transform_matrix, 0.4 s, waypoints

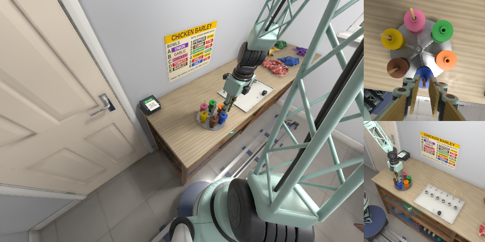R 534 -108 156, 0 0 -100, 57 -82 0, 22. Base. Camera 52 205 736, 58 -4 -81, -7 -100 0
matrix: 0.824 0.567 0.001 0.534 0.567 -0.824 0.001 -0.108 0.001 0.000 -1.000 0.156; gripper: 0.022
base: 0.000 0.000 0.000

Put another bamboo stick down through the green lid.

matrix: 0.824 0.567 0.001 0.535 0.567 -0.824 0.000 -0.109 0.001 0.000 -1.000 0.175
